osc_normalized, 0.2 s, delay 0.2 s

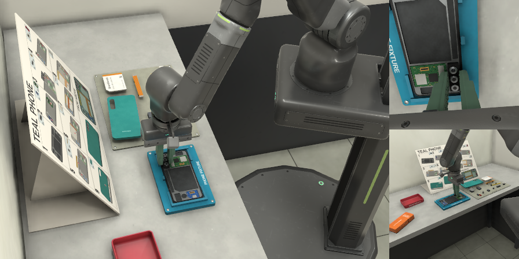R 424 304 26, 0 0 -100, 91 41 0, 14. Camera 285 1229 1060, 6 -71 -71, -99 -14 6

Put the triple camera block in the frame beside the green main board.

[0.000, 0.000, 0.000, 0.000, 0.000, 0.000, 0.80]
